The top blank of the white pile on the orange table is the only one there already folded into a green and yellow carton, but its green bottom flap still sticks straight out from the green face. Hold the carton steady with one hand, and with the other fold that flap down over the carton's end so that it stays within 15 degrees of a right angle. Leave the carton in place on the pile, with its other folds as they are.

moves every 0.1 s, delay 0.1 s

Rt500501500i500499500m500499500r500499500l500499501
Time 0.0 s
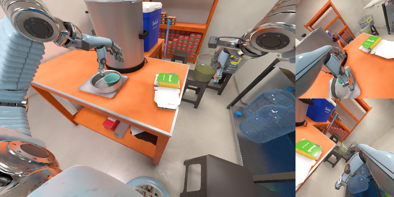C548 R569554337500600500539500592108t516523626i525655627m507655627r489656622l472656603e611535258 L462554347500600500461500408108t516477626i525345627m507345627r489344622l472344603e395558291

R496501505500498500500t500508502i500488500m500488500r500488500l501493503 L506501502500501499500
R489504514500495500500t500510502l500491503 L514504507500502499500
R481508525500491500500t500511500i500488500m500488500r500488500l500489501 L524508512500503498500
R476512533501489500500t500510499i500488500m500488500r500488500l500489500 L532511516500505496500
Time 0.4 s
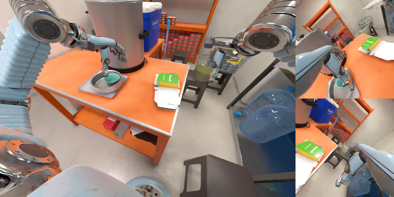C548 R565555341500600500534500594097t516530628i525644627m506644627r489645622l473647607e609536260 L467556350501600500460500409108t516477626i525345627m507345627r489344622l472344603e396558293

R473515537501487501500t500511499i500488500m500488500r500488500l500489499 L537514518500506495500
R472517538501486501500t500507500i500488500m500488500r500488500l500489500 L538516519500505495500
R472519537502486501500i500488500m500488500r500488500l500489500 L537518518500505495500
R472521535502487501500t500505499i500495500m500495500r500495500l500495500 L536521517501506495500
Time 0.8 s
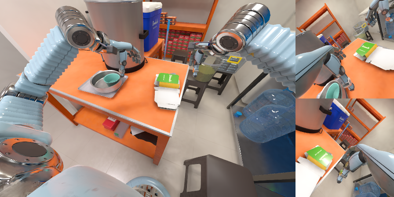C548 R554562357499600499514501599073t516541628i525630627m506630627r489631622l473633606e602539268 L482562357507600498453502412108t516477626i525345627m507345627r489344622l472344603e402559300

R474525534502487501500t500508500i500495500m500495500r500495500l500495500 L534524516501506495500
R475528533502486501500t500512500i500497500m500497500r500497500l500497500e479518515 L532526515500506495500
R478529529502487501500t500512500e481519512 L528527514500505495500
R482528524502489501500t500501500i500497500m500498500e483516510 L523527511501504496500
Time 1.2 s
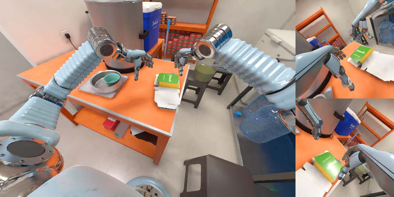C548 R542573371498600500494500600056t516551628i525623627m506623627r489624622l473626606e593545275 L497573364513599497445504417108t516477626i525345627m507345627r489344622l472344603e411566305

R487525517502491500500t500506501i500493500m500496500 L517523508501503497500
R491519511501494500500t500503500i500498500m500499500 L512517505501503497500
R495511506501497501500t500509500i500496500m500498500 L507510502
Rt500500499i500504500m500501500 L502504501
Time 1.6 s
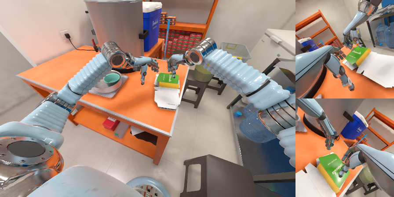C548 R537583378498600500482500598046t516557628i525618627m506621627r489623622l473626606e587550279 L504582368516599496441507419108t516477626i525345627m507345627r489344622l472344603e416573305

Rm500501500
hold
hold
R500503500 L500502500
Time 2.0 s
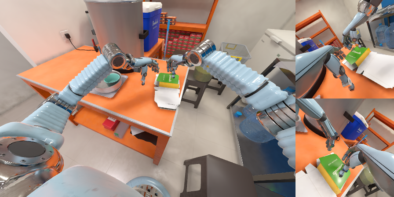C548 R537583379498600501482499598049t516556628i525622627m506621627r489623622l473626606e587550279 L504582368517599497441508419108t516477626i525345627m507345627r489344622l472344603e416574304

R500507500 L501506499
R500512500 L501511499
R500516500 L501514499
R500515500 L500513500
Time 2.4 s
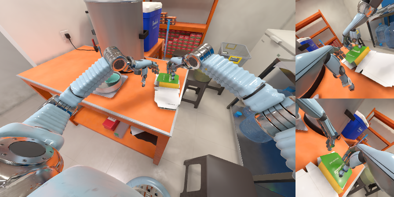C548 R537587379498600501482499598049t516556628i525622627m506622627r489623622l473626606e586552279 L504586368517599497441508419108t516477626i525345627m507345627r489344622l472344603e416576303

R500510499500499500500 L500509500
R501505499 L500504499
L500501499
L500500500
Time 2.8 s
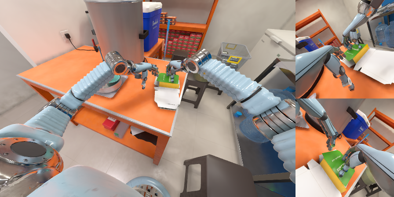C548 R537591379498600501481499598049t516556628i525622627m506622627r489623622l473626606e586554278 L504589368517599497441508419108t516477626i525345627m507345627r489344622l472344603e416578302

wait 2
R500501500 L500503500
R500502500 L501509500
Rm500501500 L501513500
L500512500
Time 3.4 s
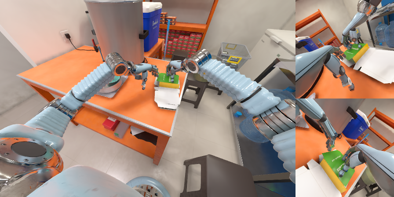C548 R537591379498600501481499598049t516556628i525622627m506622627r489623622l473626606e586554278 L505591368517599497441508419108t516477626i525345627m507345627r489344622l472344603e416579301

R500502499 L500510500
L501509499
R500502500 L503509499
Rt499499500 L504507499
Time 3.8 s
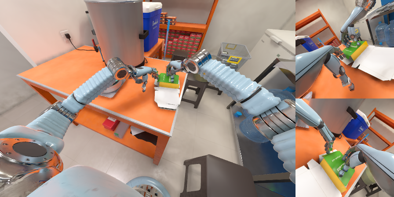C548 R537591379498600501481499598049t516557628i525622627m506622627r489623622l473626606e586554278 L505595368517598497441508419108t516477626i525344627m507345627r489344622l472344603e416581300

L505504499
L505501499
hold
hold
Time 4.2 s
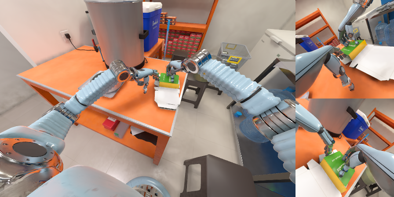C548 R537591379498600501481499598049t516556628i525622627m506622627r489623622l473626606e586554278 L507597368517599497442508419108t516477626i524345628m507345627r489344622l472344603e418582300

R500500499t500498500i500501501m500501501r500501500l500501500 L500499500
R501492498t500485500i500515501m500514501r500513500l500512500 L493493500
R502482497t501473499i500528499m500524500r500520499l500524500 L485485500i501500500
R506469493t501469499i500529499m500527499r500530500l500527496 L479475498
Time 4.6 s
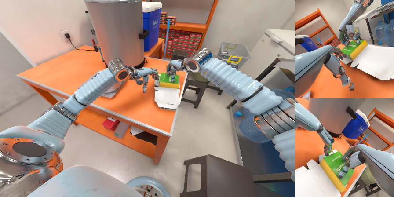C548 R537589378498600501481499598064t516549628i525630629m506630628r489630623l473633607e587554278 L504595367517599497441508419108t516477626i525345627m507345627r489344622l472344603e416581299

R510463488t501480499i500516499m500520499l500517495 L477468495
R516463484t500489499i500508500m500511500l500505498e517486491 L480462491
R518468481m500505500 L483462489
R516478484l500501500 L489471490499500500500
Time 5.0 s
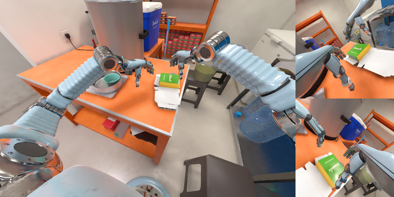C548 R543574373498600501481498598108t517524627i525654627m507654628r489655623l472656603e592547276 L496581365517598497441508419108t516477626i525345628m507345627r489344622l472344603e409573299

R511486490 L494482493
R505494495 L497491497
hold
hold
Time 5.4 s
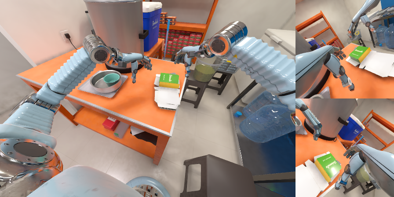C548 R546569369497600501481499598108t516523627i525655628m507655628r489656623l472655603e597544272 L493574362517598497441507419108t516477626i525345628m507345627r489344622l472344603e406568299

hold
hold
hold
hold
